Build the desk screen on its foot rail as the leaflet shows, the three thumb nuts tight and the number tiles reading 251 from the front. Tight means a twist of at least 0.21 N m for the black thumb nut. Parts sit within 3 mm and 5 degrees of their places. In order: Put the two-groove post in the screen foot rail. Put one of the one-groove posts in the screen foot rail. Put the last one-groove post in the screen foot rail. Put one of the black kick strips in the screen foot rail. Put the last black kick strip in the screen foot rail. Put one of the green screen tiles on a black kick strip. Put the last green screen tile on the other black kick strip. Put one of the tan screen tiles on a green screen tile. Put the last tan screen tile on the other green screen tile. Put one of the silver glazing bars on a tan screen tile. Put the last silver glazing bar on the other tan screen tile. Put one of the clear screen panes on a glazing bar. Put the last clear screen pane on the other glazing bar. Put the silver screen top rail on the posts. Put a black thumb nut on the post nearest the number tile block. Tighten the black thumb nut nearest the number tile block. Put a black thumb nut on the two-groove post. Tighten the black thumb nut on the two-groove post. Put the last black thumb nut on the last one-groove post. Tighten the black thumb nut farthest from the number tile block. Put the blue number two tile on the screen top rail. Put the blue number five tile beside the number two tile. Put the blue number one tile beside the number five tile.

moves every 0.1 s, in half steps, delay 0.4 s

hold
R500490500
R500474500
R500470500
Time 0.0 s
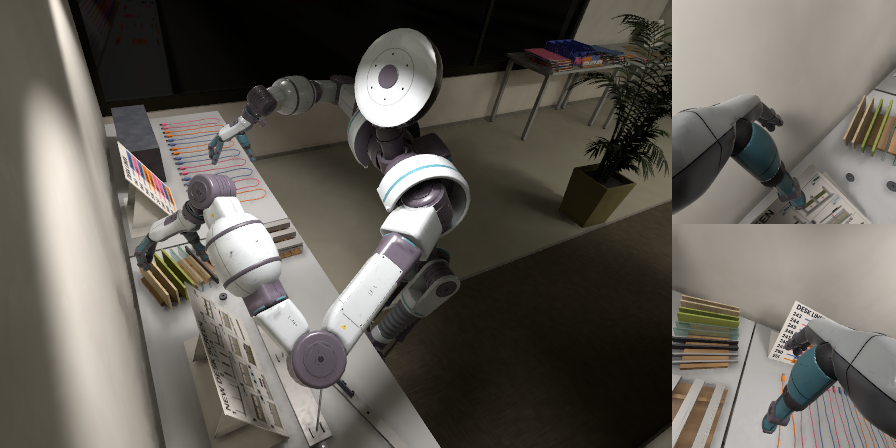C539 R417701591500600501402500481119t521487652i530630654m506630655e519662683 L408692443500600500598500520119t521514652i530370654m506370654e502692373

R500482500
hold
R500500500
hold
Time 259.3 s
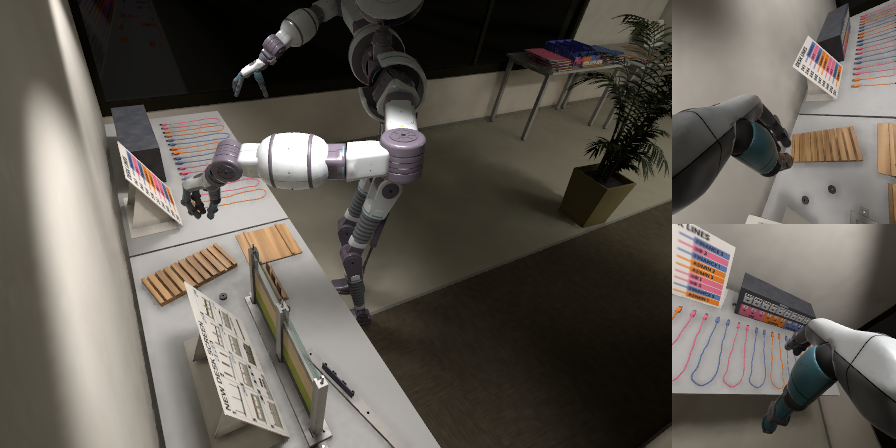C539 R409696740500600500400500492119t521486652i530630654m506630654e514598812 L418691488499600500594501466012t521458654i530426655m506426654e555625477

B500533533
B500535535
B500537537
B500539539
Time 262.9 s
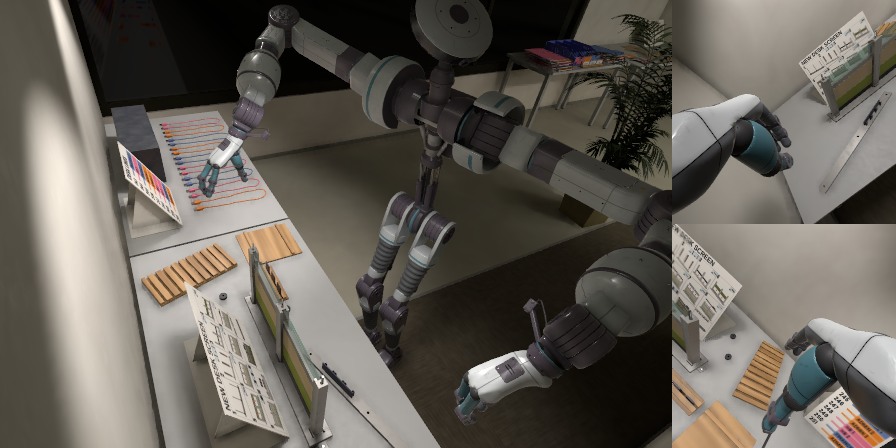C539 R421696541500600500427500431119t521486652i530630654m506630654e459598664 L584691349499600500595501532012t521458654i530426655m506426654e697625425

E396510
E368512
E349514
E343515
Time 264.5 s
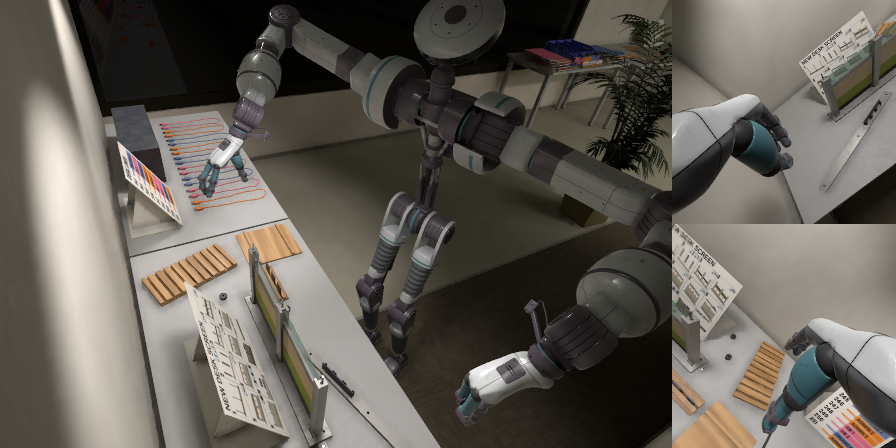C539 R421696541500600500427500431119t521486652i530630654m506630654e459598664 L585691349499600500595501532012t521458654i530426655m506426654e697625425

L453488615500494500500
L453486615500494500500
L451488613500494500500
L451488611501494501500
L453490609503494500500
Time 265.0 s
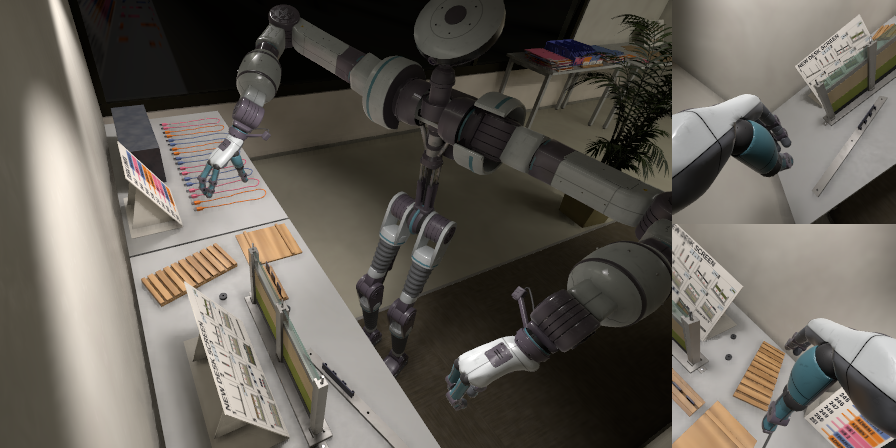C539 R421696540500600500427500431119t521486652i530630654m506630654e459598664 L579690362499600500594501535012t521458654i530426655m506426654e700627427

L458492603503494500500
L471492569
hold
hold
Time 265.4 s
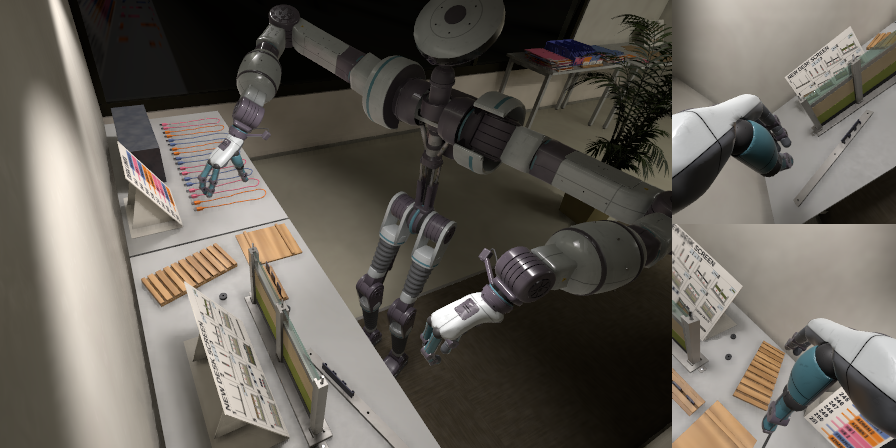C539 R421696541500600500427500431119t521486652i530630654m506630654e459598664 L569687384499600500592501539012t521458654i530426655m506426654e702627429

hold
hold
L500500500
hold
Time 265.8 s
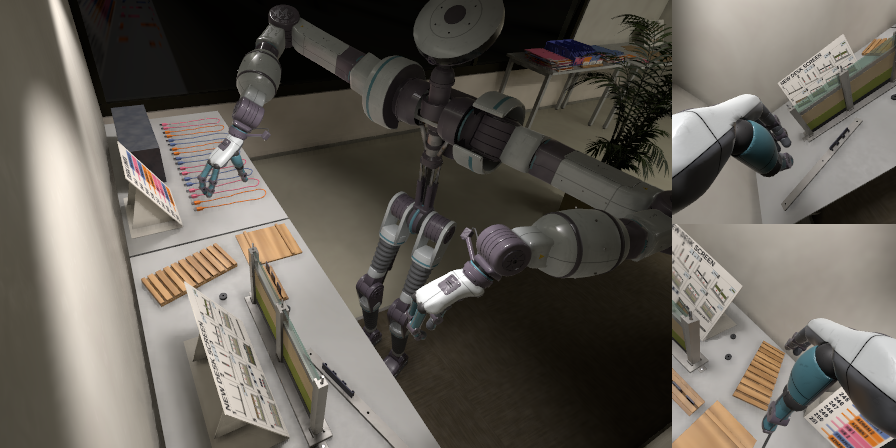C539 R421696541500600500427500431119t521486652i530630654m506630654e459598664 L565686393499600500591501540012t521458654i530426655m506426654e701627428

hold
hold
hold
Re499510501
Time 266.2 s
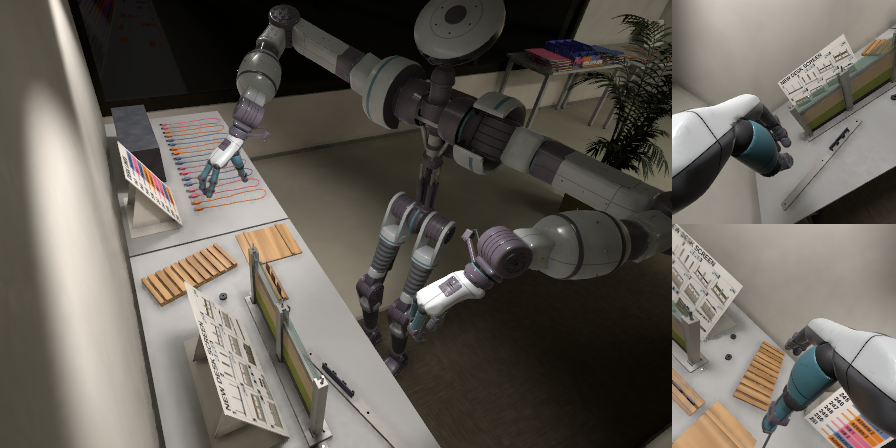C539 R421696541500600500427500431119t521486652i530630654m506630654e459598664 L565686393499600500592501540012t521458654i530426655m506426654e701627428

hold
R500500500
hold
Re500510506 Le500506500
L500502500
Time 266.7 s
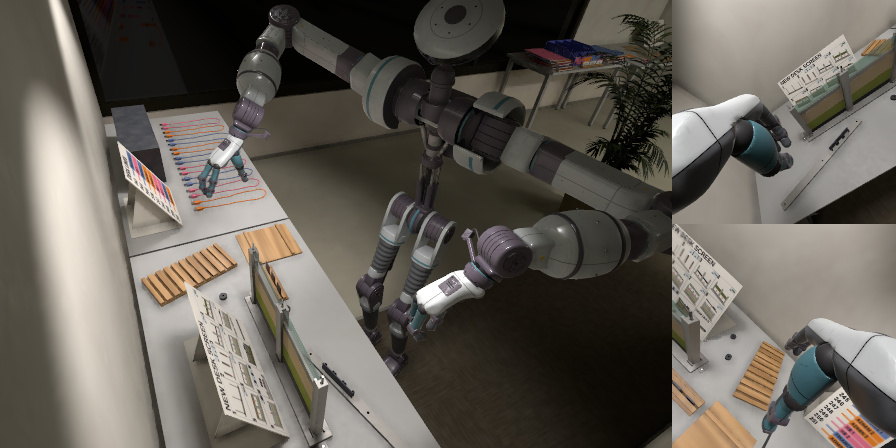C539 R421696540500600500427500431119t521486652i530630654m506630654e458599664 L565687393499600500592501540012t521458654i530426655m506426654e701628428

Re499518507 Le500512500
hold
Re500514506 Le500510500
hold
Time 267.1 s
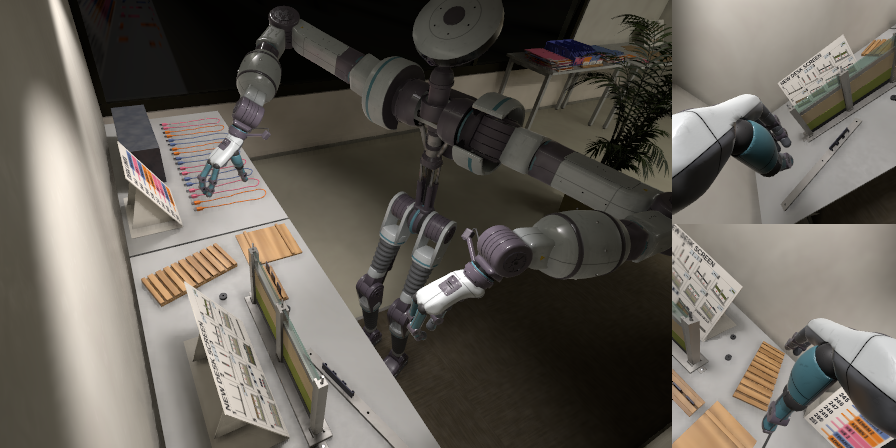C539 R421696541500600500427500431119t521486652i530630654m506630654e458601665 L565686393499600500592501540012t521458654i530426655m506426654e701629428

Re499520507 Le500514500
hold
Re499522507 Le499516499
Re502522510
